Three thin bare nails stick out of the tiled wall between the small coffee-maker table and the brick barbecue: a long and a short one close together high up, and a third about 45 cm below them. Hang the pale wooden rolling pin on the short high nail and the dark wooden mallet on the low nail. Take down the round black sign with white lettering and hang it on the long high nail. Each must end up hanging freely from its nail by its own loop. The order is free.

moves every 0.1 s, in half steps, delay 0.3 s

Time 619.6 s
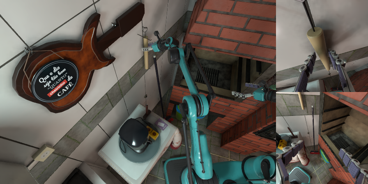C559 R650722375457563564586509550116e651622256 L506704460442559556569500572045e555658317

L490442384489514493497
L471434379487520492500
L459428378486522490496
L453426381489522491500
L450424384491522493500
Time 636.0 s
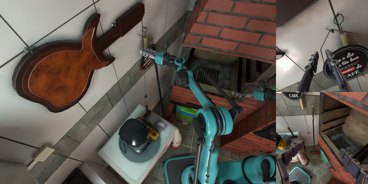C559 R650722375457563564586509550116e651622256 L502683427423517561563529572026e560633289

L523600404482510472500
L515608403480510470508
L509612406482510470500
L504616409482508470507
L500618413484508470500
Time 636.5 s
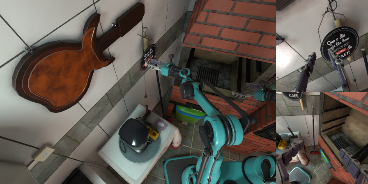C559 R650722375456563565586509550116e652622256 L510696412428528563569527567044e561629281

L496618416486508470509
L493620420490506469500
L491620422492506469507
L490618431494506469500
L490612441496506472505
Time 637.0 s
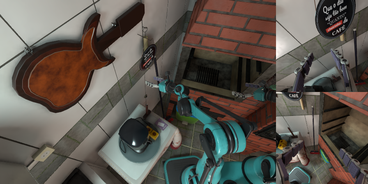C559 R650722375457563564586509550116e652622257 L510721394440549563578520559069e559627275

L491598451497504476500
L493584463499502480500
L496564472
L497548480499500492500
L498526486
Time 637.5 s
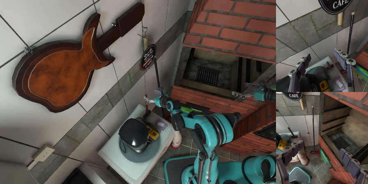C559 R650722375457563564586509550116e652622257 L508747380455562564583504555081e552632286

hold
hold
hold
hold
L500498498
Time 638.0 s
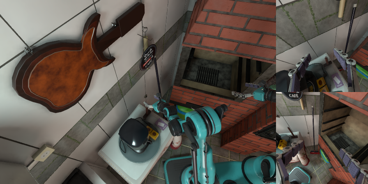C559 R650722375457563565586509550116e652622256 L508755377458564564584500555081e549635291

hold
R502502498 L500502498
R502512498e501514504 L502512498e500516502
R502524498e501528504 L502524498e500530500
R500538498e500544500 L502538498e502544498
R499548496e501552504 L500548498e500552502
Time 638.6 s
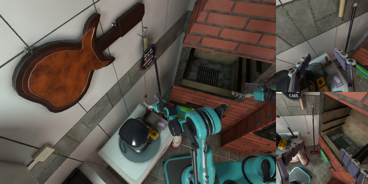C559 R650722375457563565586509550116e652622257 L508756377458564564584501555081e549636291

R499560496e504554514 L499560496e495562511
R499562496e504554514 L500560498e496562513
R500558498e504554512 L500558498e497560508
R502552498e503554506 L500552498e499556504
R501550496e501554504 L501552496e500556502
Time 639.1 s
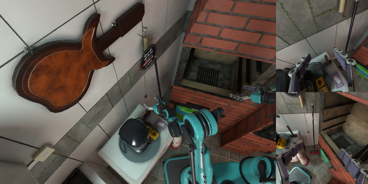C559 R650732375457563565586509550116e652632258 L508766377458564564584501555081e548647292

R501548496e500554502 L501548496e500554500
R499550496e501554504 L502550498e500554500
R500550498e501554504 L500548498e500554500
R500552498e501554504 L500552498e500556502
R500550498e500554502 L500550498e500554500
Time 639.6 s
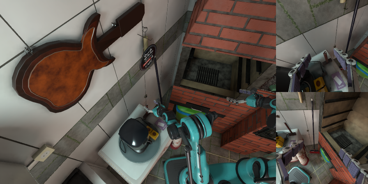C559 R650743375457563565586509550116e652641258 L508776377458564564584501555081e548656293

R502550498e501554504 L500550498e498554502
R502548498e500554502 L500548498e500552500
R502548498e501554504 L500548498e500554500
R500548498e500554502 L502550498e500554500
R499548496e500554502 L502548498e500554500
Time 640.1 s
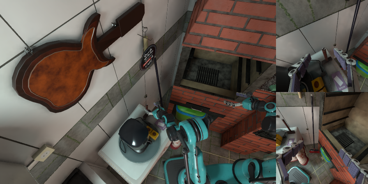C559 R650754375457563565586509550116e652652258 L508787377458564564584501555081e548667293

R499552496e501554506 L502552498e500556502
R502552498e503554506 L500550498e500556502
R502554498e503554508 L500552498e498556502
R500550498e501554504 L500550498e500554500
R500544498e500554498 L500546498e501550496
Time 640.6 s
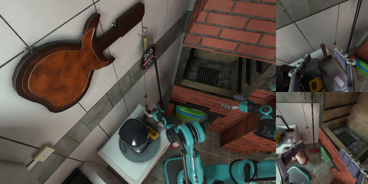C559 R650766375457563565586509550116e652665258 L508799377458564564584501555081e548680293

R500536498e496552488 L500536498e504544487
R502524498e497540490 L500524498e504532487
Re499524496 Le503518492
hold
hold
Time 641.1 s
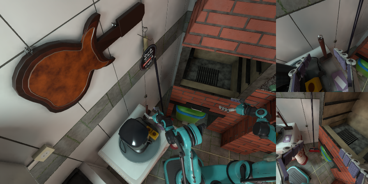C559 R650775375457563565586509550116e652674258 L508808377458564564584501555081e549688292

hold
L497506508500500500493
R499498496 L493512519500500500481
L485520534
L478522545500500498479
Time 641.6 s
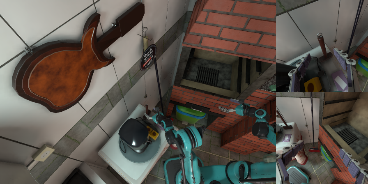C559 R650777375457563565586509550116e652677257 L508810377458564564584501555081e549690291

L474518548
L474514546500500498496
L477508536
L481504527
L488500516
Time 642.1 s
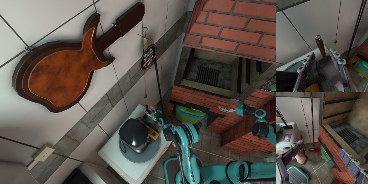C559 R650777375457563565586509550116e652677256 L504814385458565564584500555050e546695297

hold
hold
L500496498502500500460
L502496498502500500460
L502496498502500500460
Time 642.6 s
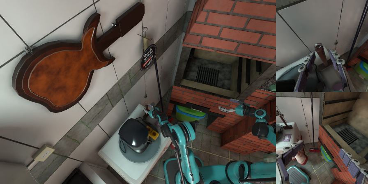C559 R650777375457563565586509550116e652677256 L501816390458565564584500555049e545697299

L502498498500500500460
L500498498500500500476
hold
hold
hold
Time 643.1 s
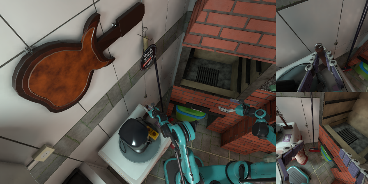C559 R650777375457563565586509550116e652677256 L501816390458564564584499555020e545697299

L502484498
L502470500
L504454512
L508444525
L513446553500502502500
L519452582500504502500
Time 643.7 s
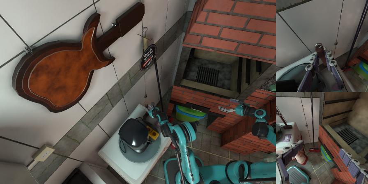C559 R650777375457563565586509550116e652677256 L501812391458565564583499555020e546695297

L525464610502506502500
R500498500 L531472625502506500500
L532480629502506500500
L532484629502506500500
L531490621502508500500
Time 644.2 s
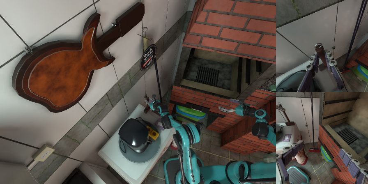C559 R650777375457563565586509550116e652677256 L505804408460565564585500553020e549695298

L527494611
L524496598502506500500
L522496586502506502500
L518496572500506502500
L514496559
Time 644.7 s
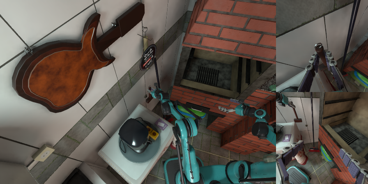C559 R650777375457563565586509550116e651677256 L510803433463565566587500550020e551703308

L510496545500504500500
L507496533
hold
hold
L502494500
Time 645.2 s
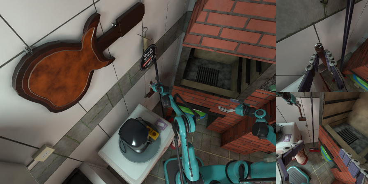C559 R650777375457563565586509550116e651677256 L513803446464565567588500547020e551710314

hold
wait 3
L501492506500498498500
L504486518498494498500
L509480533497488494500
L513474547495484495500
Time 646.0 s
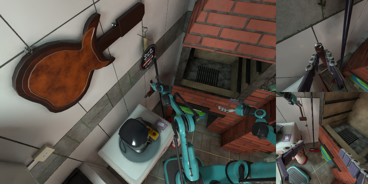C559 R650777375457563565586509550116e651677256 L514803447464565567588500547020e551711315

L515470552495480493500
L516468554495480493500
L515470548495482493500
L512474543497484494500
L511478533497488496500
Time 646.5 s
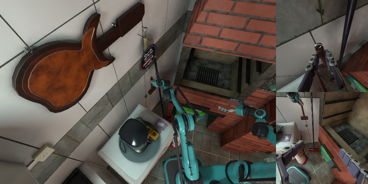C559 R650777375457563565586509550116e651677256 L515800454462569562584499554020e553715319

L507482523500492498500
L504486514500496498500
L503492504
hold
hold
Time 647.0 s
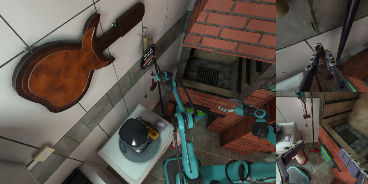C559 R650777375457563565586509550116e651677256 L517796464458572555577497563020e555726325

hold
L498484500
L496474503500498502500
L493466505
L493464505
L491470507
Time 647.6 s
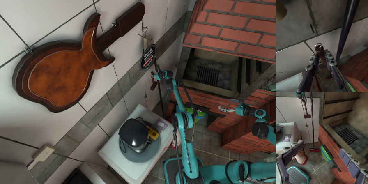C559 R650777375457563565586509550116e651677256 L518795464458573555577497563020e555726325

L489478508
L487488508
L485492508
L487496508
L489498508
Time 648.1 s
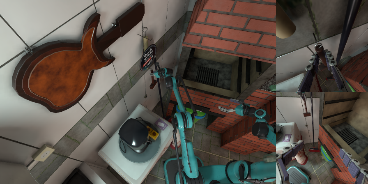C559 R650777375457563565586509550116e651677256 L516790466457572554577498564020e554729326

L491502505502500502500
L492502503
L492502503503500504500
L494500501503500504500
L496498501505500505500
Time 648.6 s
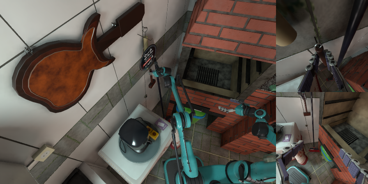C559 R650777375457563565586509550116e651677256 L513790468457572554577498564020e553732328

L496496501505500505500
L498496500505500505500
L498498500
L498500498505500505500
L498500498
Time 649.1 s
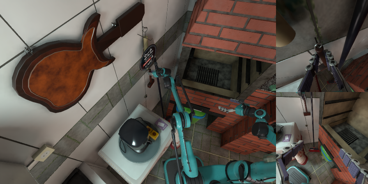C559 R650777375457563565586509550116e651677256 L512792469454569556577498564020e553732328

L498498498505500505500
L498498498503500506500
L500498498503500504500
hold
hold
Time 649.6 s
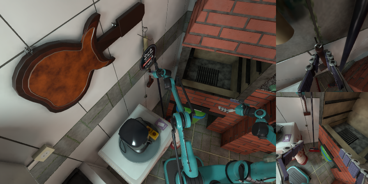C559 R650777375457563565586509550116e651677256 L511793470452566558577499564020e554732328

hold
hold
L499496496
L500500498500500500510
L500500498500500500509
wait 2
L501496496
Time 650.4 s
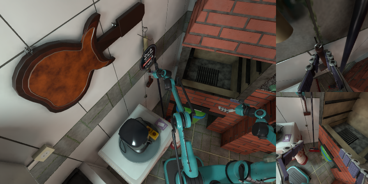C559 R650777375457563565586509550116e651677256 L511793470451565559577500564020e554732328

L510492484
L520486471502500500507
L536482455
L544476441500500500524
L555474432
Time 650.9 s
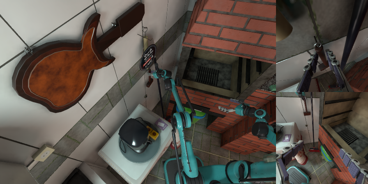C559 R650777375457563565586509550116e651677256 L512793469451565559577500564029e554730327

L559472427498500500516
L555472432500498500500
L548474439500498500506
L538480452
L527484464
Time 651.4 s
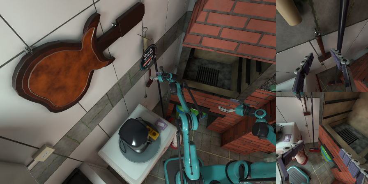C559 R650777375457563565586509550116e651677256 L523788456451564559577500564064e559713318

L515490478
hold
hold
hold
hold
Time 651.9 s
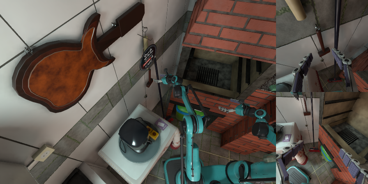C559 R650777375457563565586509550116e652677256 L529786449451564559577500564069e562707313

hold
hold
hold
hold
hold
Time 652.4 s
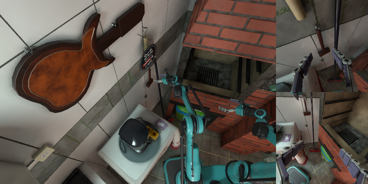C559 R650777375457563565586509550116e652677256 L529786449451565559576500564069e562707313

hold
hold
hold
hold
hold
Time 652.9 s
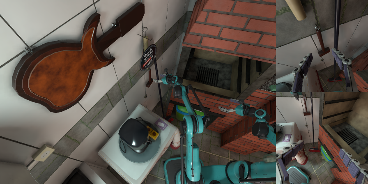C559 R650777375457563565586509550116e652677256 L529786449451565559576500564069e562707313

done
